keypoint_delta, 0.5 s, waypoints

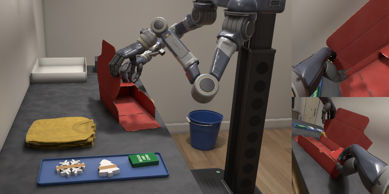R -51 492 1617, -12 85 -51, -65 -46 -60, 13, tips 17 38 120, 21 61 123, 4 73 124, -13 74 122, -28 72 109. L -85 388 1369, -17 98 -5, 94 17 30, 53, tips 15 -13 125, 21 -82 125, 4 -80 125, -13 -81 121, -28 -82 110. Base. Camera 1355, 1 33 94, 100 -3 0

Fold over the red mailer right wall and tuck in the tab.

R499503499508504506495496495t498491504i500505503m500496501r500490499l500494500 L500500501496500497504502500t500500500i501503500m500500500r500500500l500500500 B500500500
